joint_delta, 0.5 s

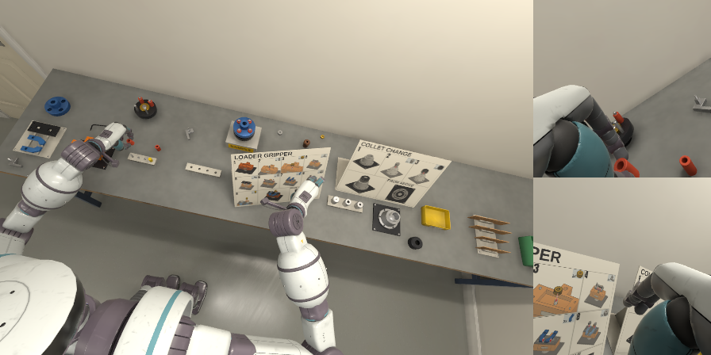R joints 4 65 19 134 24 -81 60, 568 -517 246, 30 -17 -94, 81 -48 35, 119, tips 21 -14 152, 30 130 154, 6 130 155. L joints 33 42 -17 129 20 -79 37, 651 259 152, 27 1 -96, -96 0 -27, 4, tips 21 -40 153, 24 -74 154, 9 -55 79. Torso joints 520. Base. Camera 231 -329 1169, 37 -3 -93, 20 -97 11

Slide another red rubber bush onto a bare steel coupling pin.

R499499502500501501499500t500500500i500500500m500500500 L627445475327473490481496t501489497i502510497m500500500 B500500500
